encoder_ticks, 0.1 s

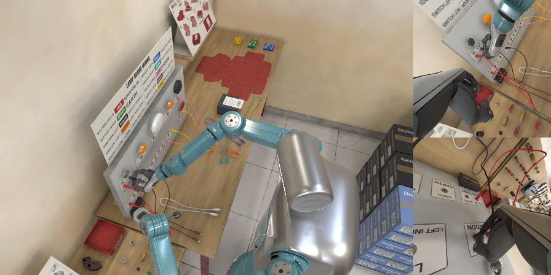R joints 96 12 -111 70 35 -26 -52, 708 -8 241, 100 2 -7, -6 71 -70, 1, tips 18 34 106, 19 56 108, 7 45 63. L joints 69 39 -52 102 56 -80 26, 549 163 250, 0 0 -100, -91 42 0, 12, tips 18 -28 106, 18 -66 107, 7 -44 74. Torso joints 354. Base. Camera 191 532 1329, 20 -61 -77, -95 -32 0
3140,2188,785,2849,2443,1755,1459,1,18,34,106,19,56,108,7,45,63,2832,2488,1461,3212,2690,1132,2341,12,18,-28,106,18,-66,107,7,-44,74,354,0,0,2048

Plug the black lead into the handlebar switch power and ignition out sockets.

3143,2174,772,2810,2470,1779,1441,0,20,53,96,24,37,94,7,45,63,2833,2486,1460,3205,2690,1134,2338,12,17,-27,106,18,-66,107,7,-44,74,354,0,0,2048
